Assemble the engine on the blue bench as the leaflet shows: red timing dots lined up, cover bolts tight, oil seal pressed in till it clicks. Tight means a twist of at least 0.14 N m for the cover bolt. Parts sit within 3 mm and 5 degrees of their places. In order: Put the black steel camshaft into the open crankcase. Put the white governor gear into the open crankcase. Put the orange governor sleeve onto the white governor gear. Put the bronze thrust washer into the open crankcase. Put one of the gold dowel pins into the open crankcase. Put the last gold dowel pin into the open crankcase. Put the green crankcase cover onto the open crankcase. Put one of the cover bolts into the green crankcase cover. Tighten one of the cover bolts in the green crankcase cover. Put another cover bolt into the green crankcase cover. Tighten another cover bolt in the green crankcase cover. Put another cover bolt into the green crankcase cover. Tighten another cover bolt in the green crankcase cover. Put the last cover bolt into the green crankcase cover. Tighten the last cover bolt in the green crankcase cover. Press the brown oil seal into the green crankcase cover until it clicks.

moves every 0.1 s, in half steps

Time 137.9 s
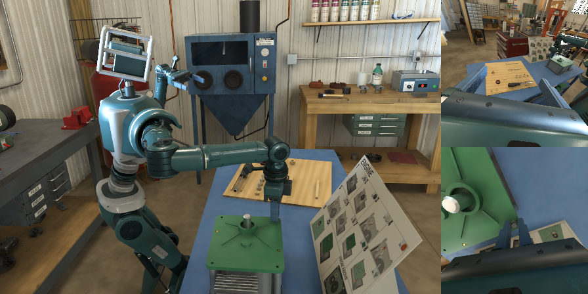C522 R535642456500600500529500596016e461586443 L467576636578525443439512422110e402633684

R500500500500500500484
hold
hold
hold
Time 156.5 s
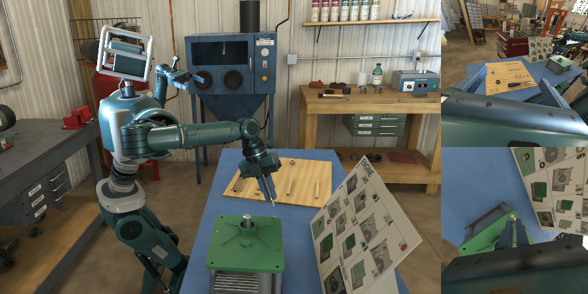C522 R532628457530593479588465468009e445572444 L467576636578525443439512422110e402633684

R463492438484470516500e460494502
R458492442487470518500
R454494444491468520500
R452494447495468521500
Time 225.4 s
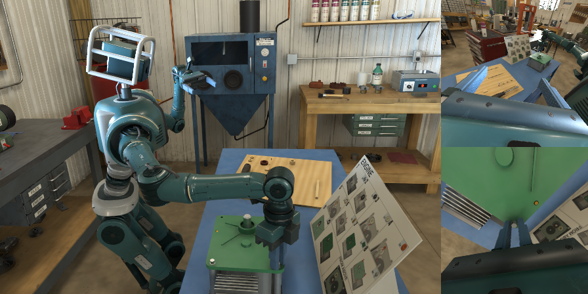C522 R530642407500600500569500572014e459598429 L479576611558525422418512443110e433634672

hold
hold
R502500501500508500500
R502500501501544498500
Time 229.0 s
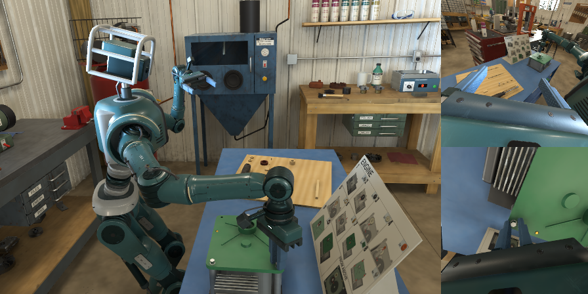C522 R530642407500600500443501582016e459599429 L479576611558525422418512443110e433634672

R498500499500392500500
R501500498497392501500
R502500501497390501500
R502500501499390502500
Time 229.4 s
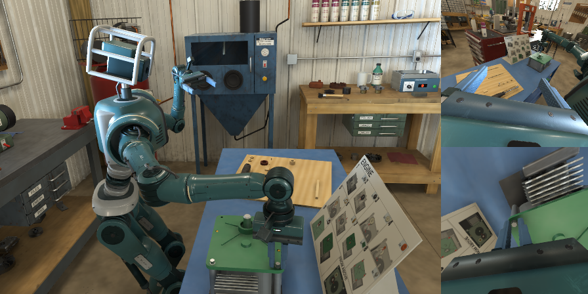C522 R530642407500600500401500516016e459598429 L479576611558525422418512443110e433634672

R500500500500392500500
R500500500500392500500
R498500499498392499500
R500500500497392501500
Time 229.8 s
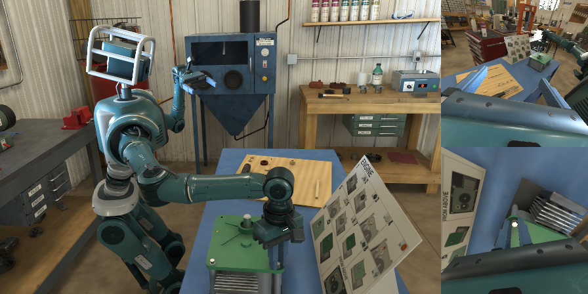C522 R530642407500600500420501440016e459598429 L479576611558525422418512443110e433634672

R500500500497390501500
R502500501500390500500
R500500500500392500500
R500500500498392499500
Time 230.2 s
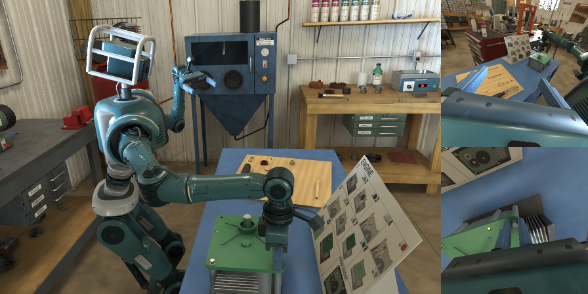C522 R530642407500600500487500401016e459598429 L479576611558525422418512443110e433634672

R500500500497390501500
R500500500497390501500
R500500500499390502500
R500500500500392500500
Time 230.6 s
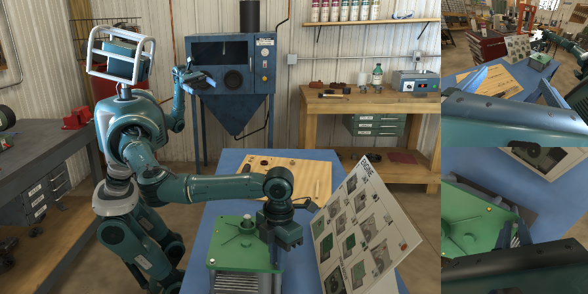C522 R530642407500600500563500423016e459598429 L479576611558525422418512443110e433634672

R500500500500392500500
R500500500497392501500
R500500500497392501500
R500500500499390502500
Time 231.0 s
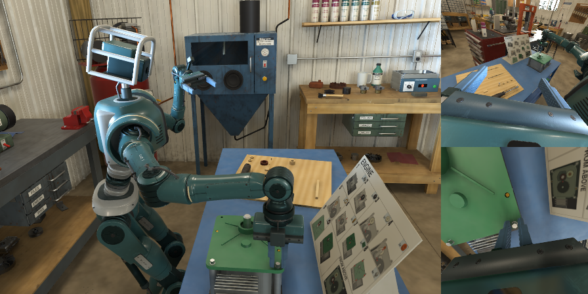C522 R530642407501600500600499491016e459598429 L479576611558525422418512443110e433634672

R498500499499390502500
R500500500500392500500e498492499 Le502500501
R500500500500400500500
R500498500498436499500
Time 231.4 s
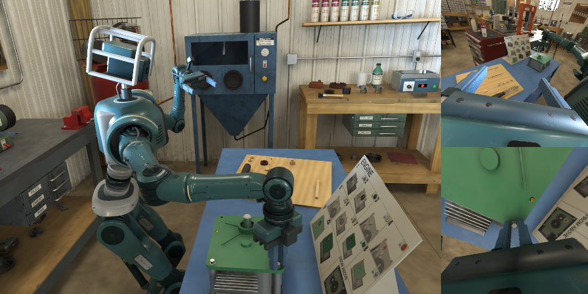C522 R530642407500600500577499564016e459597429 L479576611558525422418512443110e433634672

hold
R500500500500496500500
hold
hold
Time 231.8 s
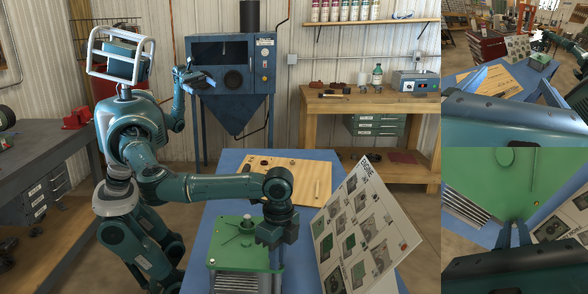C522 R530642407501600500569500572016e458597429 L479576611558525422418512443110e433634672

R500500500500500500484
hold
hold
R502500501
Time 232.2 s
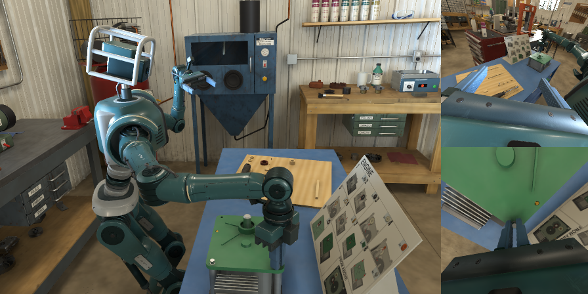C522 R530642407500600500569500572009e458597429 L479576611558525422418512443110e433634672

R502500501500508500500
R502500501500544500500
R502500501500584500500
R502500501503604499500
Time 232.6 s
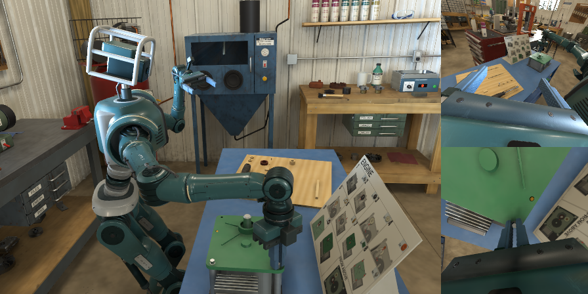C522 R530642407500600500588500547009e459597429 L479576611558525422418512443110e433634672

R502500501503608499500
R502500501501610498500
R500500500501608498500
R500500500501608498500
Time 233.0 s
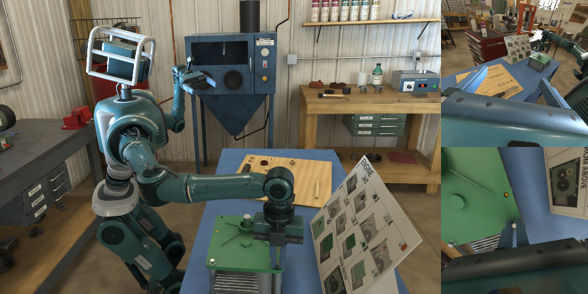C522 R530642407500600500595500469009e459598429 L479576611558525422418512443110e433634672

R500500500503608499500
R499500502503608499500
R499500502501608498500
R499500502503610499500
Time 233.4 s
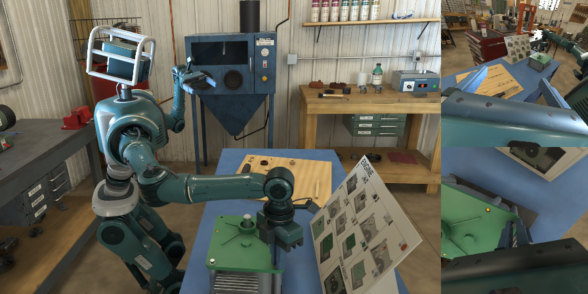C522 R531642407501600500544499410009e459598429 L479576611558525422418512443110e433634672

R499500502503610499500
R498500503502608501500
R498500503502608501500
R498500503503608499500
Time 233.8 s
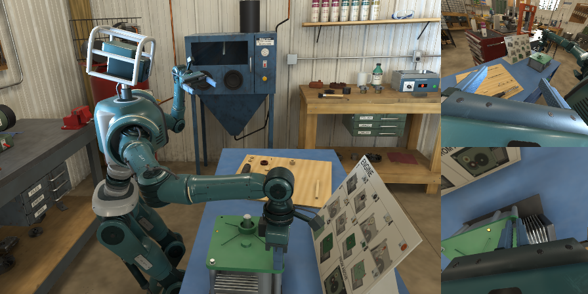C522 R531642407501600499466500406009e459598429 L479576611558525422418512443110e433634672

R498500503503608499500
R498500503503608499500
R499500504503608499500e501496498
R499500504504608501500
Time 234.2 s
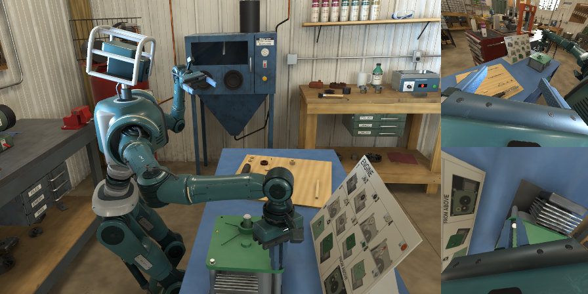C522 R530642407501600499409500459009e459598429 L479576611558525422418512443110e433634672

R499500504504608501500
R499500504503608499500
R501500506503608499500
R501500506503608499500
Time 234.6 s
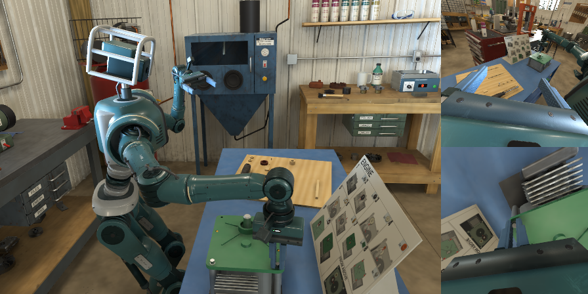C522 R530642407500600499407500538009e459598429 L479576611558525422418512443110e433634672

R501500506503600499500
R501500506501564498500
R502500504501526498500
hold
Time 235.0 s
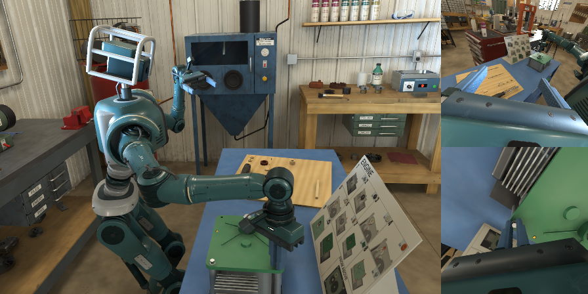C522 R530642407500600499435501576009e459598429 L479576611558525422418512443110e433634672

hold
R500500500500500500500
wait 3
R500500500500500500510
R500500500500500500509
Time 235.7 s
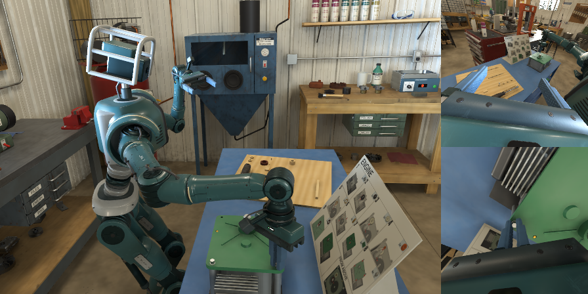C522 R530642407500600500436500577010e459598429 L479576611558525422418512443110e433634672

hold
R500500500
R500498500
R500480507
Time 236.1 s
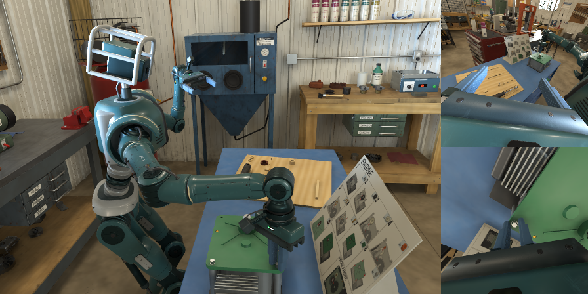C522 R530642407500600500436500577018e459598429 L479576611558525422418512443110e433634672

R502458518499498497500
R508452545496488495500
R515462573492476490500
R519476589489468488500
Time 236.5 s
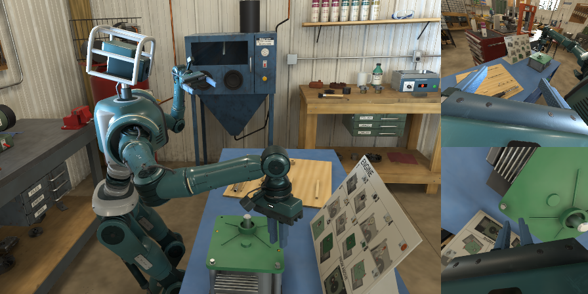C522 R532633419506600496427507568018e457597428 L479576611558525422418512443110e433634672

R518488586486468485500
R520494580487470484500
R521496575488470482500
R522498574487470484500
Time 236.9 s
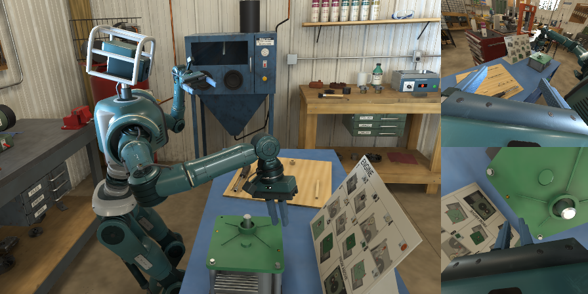C522 R536632435520597488416523548018e454597427 L479576611558525422418512443110e433634672

R522498574487470484503
R521500575487468484500
R519502574487468486500
R520502577488466489500
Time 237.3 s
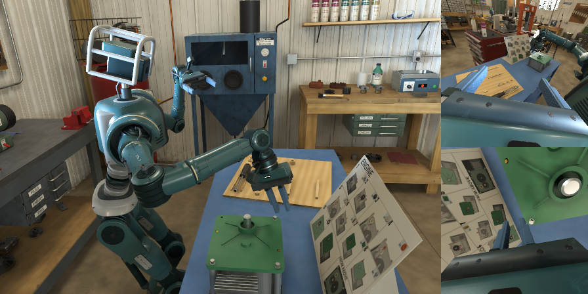C522 R541632451533593485410536525021e456598428 L479576611558525422418512443110e433634672

R520504580491464492500
R516504582491464496500
R514504582493464500500
R512506584494462501500
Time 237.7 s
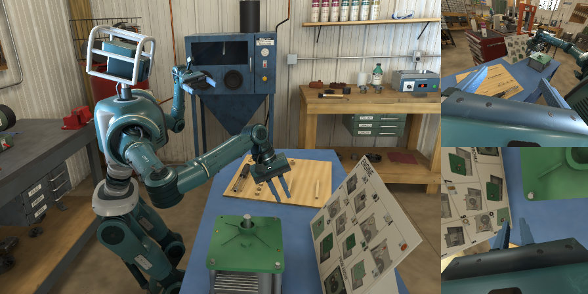C522 R544633469539591489408539498021e463600431 L479576611558525422418512443110e433634672

R511508583494462501500e537504521
R509508582492464502500
R507508581492464502500
R506510582494464501500
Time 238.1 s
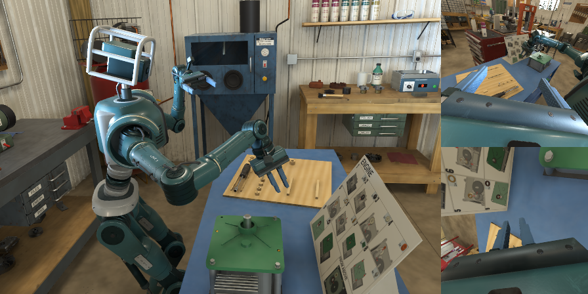C522 R546634487540591495412537470021e471602437 L479576611558525422418512443110e433634672

R504510583494464501503
R501510583493462500500
R501510583493462500500
R499512582493464500500
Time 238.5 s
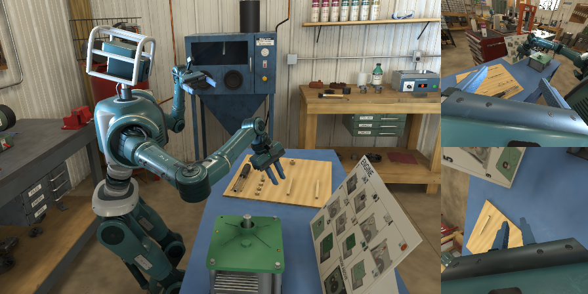C522 R546637505540591502424535445024e479604444 L479576611558525422418512443110e433634672

R496514583493464503500
R495514581494464505500
R493514580492464509500
R491516579492466512500
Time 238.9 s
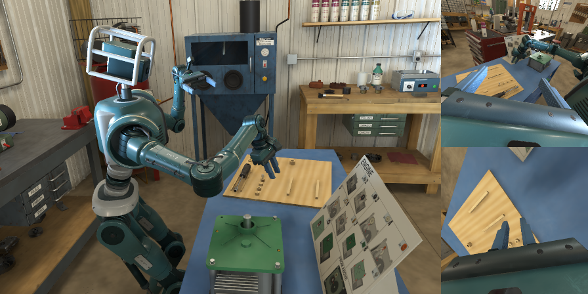C522 R545640522535594507440527425024e488606454 L479576611558525422418512443110e433634672

R490516578491468516500
R489516575492468519500
R489516575492468519500
R488520574489470519500
